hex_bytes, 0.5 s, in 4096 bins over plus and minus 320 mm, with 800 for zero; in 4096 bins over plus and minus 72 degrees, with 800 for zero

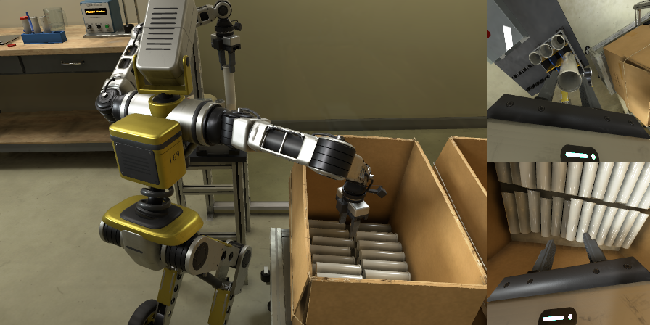R 293 831 972, -4 100 7, 30 7 -95, 53. L -79 457 1452, 2 100 -1, 68 -2 -74, 41. Base. Camera 1483, -2 51 86, 100 4 0

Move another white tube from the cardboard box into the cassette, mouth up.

7B1825AD17937B9A306CD8017D880C8208077F9BE4800800800
